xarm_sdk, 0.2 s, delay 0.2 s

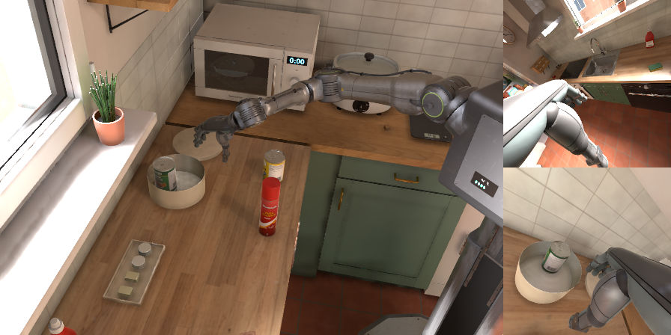R 503 -781 160, 5 -12 -99, 38 -91 13, 96, tips 18 -2 148, 25 112 149, 5 113 149, -15 113 145, -33 114 127. L 442 404 599, 0 0 -100, -100 0 0, 114, tips 18 13 147, 25 -124 148, 5 -124 149, -15 -125 145, -33 -123 122. Camera 1155 352 1203, -45 -62 -65, -83 56 4
right.set_servo_cartesian([503.5, -781.1, 160.5, 172.3, 0.2, 22.6])
right.set_gripper_position(718)
right.move_thumb(18.3, -1.5, 147.7)
right.move_index(24.7, 112.3, 149.3)
right.move_middle(4.6, 113.1, 148.8)
right.move_ring(-15.2, 113.5, 144.9)
right.move_little(-32.8, 114.2, 126.8)
left.set_servo_cartesian([441.9, 404.1, 599.0, 179.8, 0.1, -90.0])
left.set_gripper_position(850)
left.move_thumb(17.9, 12.6, 147.0)
left.move_index(25.1, -124.1, 148.4)
left.move_middle(4.8, -124.5, 149.1)
left.move_ring(-14.9, -125.1, 144.7)
left.move_little(-33.4, -122.9, 122.4)

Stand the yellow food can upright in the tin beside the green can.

right.set_servo_cartesian([398.5, -735.3, 154.7, 171.6, 0.6, 6.9])
right.set_gripper_position(720)
right.move_middle(4.5, 113.0, 148.6)
right.move_ring(-15.1, 113.5, 144.2)
right.move_little(-32.7, 114.4, 126.9)
left.set_servo_cartesian([442.0, 404.1, 599.1, 179.9, 0.0, -90.0])
